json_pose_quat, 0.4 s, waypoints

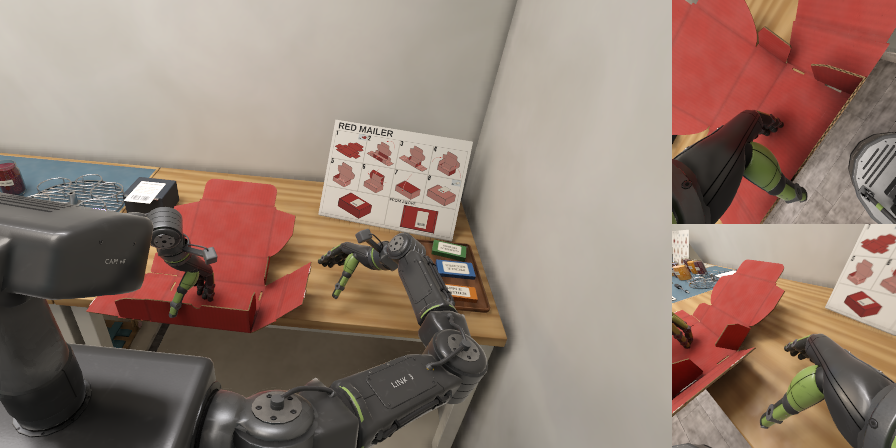R 575 -254 879, -20 58 -79, 94 34 2, 96, tips 15 -13 123, 21 106 124, 4 106 125, -13 107 122, -28 103 103. L 462 48 859, -35 15 -93, -86 35 38, 96, tips 15 10 123, 21 -106 124, 4 -106 125, -13 -107 122, -28 -103 103. Base. Camera -213 -273 1587, 82 2 -57, 7 -100 7
{"right": {"position": [0.575, -0.254, 0.879], "rotation": [0.262, -0.540, -0.776, -0.193], "gripper": 0.096, "thumb": [0.015, -0.013, 0.123], "index": [0.021, 0.106, 0.124], "middle": [0.004, 0.106, 0.125], "ring": [-0.013, 0.107, 0.122], "little": [-0.028, 0.103, 0.103]}, "left": {"position": [0.462, 0.048, 0.859], "rotation": [0.104, 0.548, -0.814, -0.162], "gripper": 0.096, "thumb": [0.015, 0.010, 0.123], "index": [0.021, -0.106, 0.124], "middle": [0.004, -0.106, 0.125], "ring": [-0.013, -0.107, 0.122], "little": [-0.028, -0.103, 0.103]}, "base": [0.000, 0.000, 0.000]}

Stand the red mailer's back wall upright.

{"right": {"position": [0.593, -0.218, 0.868], "rotation": [0.305, -0.529, -0.763, -0.212], "thumb": [0.015, -0.012, 0.123], "ring": [-0.013, 0.107, 0.121], "little": [-0.028, 0.105, 0.102]}, "left": {"position": [0.458, 0.050, 0.849], "rotation": [0.115, 0.544, -0.812, -0.177], "thumb": [0.015, 0.008, 0.123], "middle": [0.005, -0.112, 0.126], "ring": [-0.013, -0.106, 0.122], "little": [-0.028, -0.104, 0.102]}}
